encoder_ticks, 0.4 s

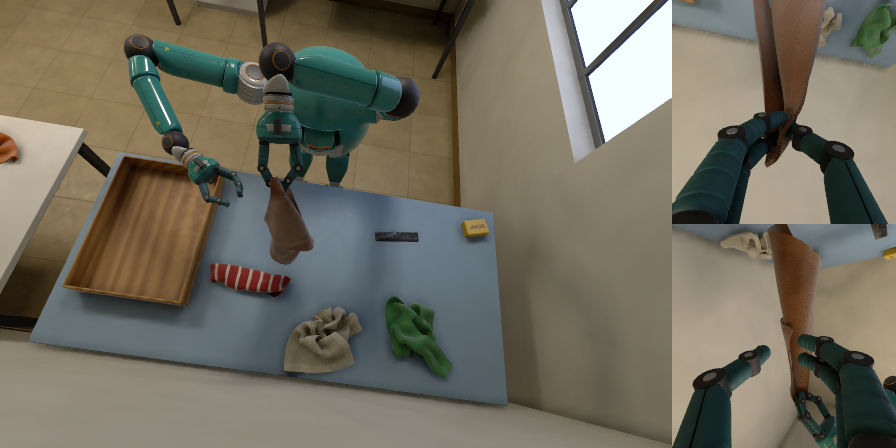R joints 113 113 -98 128 36 21 -31, 493 -204 306, 56 82 -9, -83 56 1, 30, tips 0 -24 146, 12 23 147, -12 23 147. L joints 159 33 -81 69 -99 98 164, 554 -37 534, 78 13 -61, -16 99 0, 0, tips 0 6 146, 12 -5 147, -12 -4 147. Torso joints 411. Base. Camera 864 63 1117, -38 5 -92, -12 99 10
3334,3330,929,3502,2456,2291,1698,30,0,-24,146,12,23,147,-12,23,147,3858,2424,1128,2831,925,3162,3919,0,0,6,146,12,-5,147,-12,-4,147,411,0,0,2048

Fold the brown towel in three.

3334,3330,929,3502,2456,2291,1698,30,0,-24,146,12,23,147,-12,23,147,3858,2424,1128,2831,925,3162,3920,0,0,-20,129,12,17,135,-12,17,136,411,0,0,2048
